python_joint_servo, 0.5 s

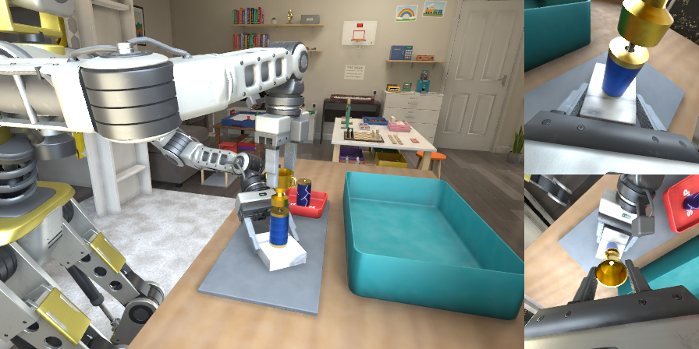R joints 90 26 -82 79 -92 98 -87, 514 -118 181, 0 0 -100, 64 77 0, 48. L joints 41 11 -54 78 -114 46 -34, 511 -105 29, 26 -79 -56, -95 -32 0, 80. Torso joints 353. Base. Camera 434 -677 384, 7 94 -33, 100 -7 2
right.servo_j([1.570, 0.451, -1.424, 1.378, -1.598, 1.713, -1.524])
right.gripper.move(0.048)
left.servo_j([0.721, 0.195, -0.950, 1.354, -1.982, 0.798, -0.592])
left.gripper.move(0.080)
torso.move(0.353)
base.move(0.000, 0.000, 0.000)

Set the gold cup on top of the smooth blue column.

right.servo_j([1.553, 0.454, -1.432, 1.380, -1.610, 1.693, -1.527])
right.gripper.move(0.038)
left.servo_j([0.722, 0.195, -0.950, 1.354, -1.983, 0.799, -0.591])
left.gripper.move(0.069)
